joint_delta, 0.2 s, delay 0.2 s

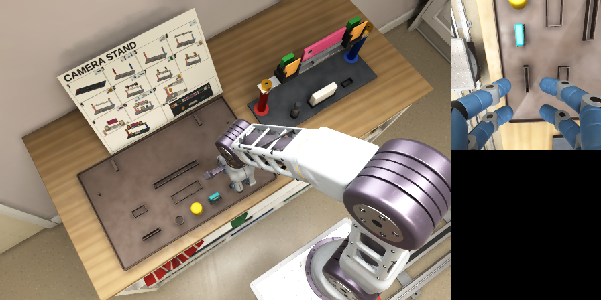R joints -15 10 133 0 37 18, 638 94 123, 0 0 -100, 100 -4 0, 32, tips 18 -24 146, 18 24 146, -18 24 146, -18 -24 146. Torso joints 420. Camera 418 272 1097, 29 -19 -94, -54 -84 0

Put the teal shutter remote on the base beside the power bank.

R425535496512469570499t500500500i500501500m500500500r500499500
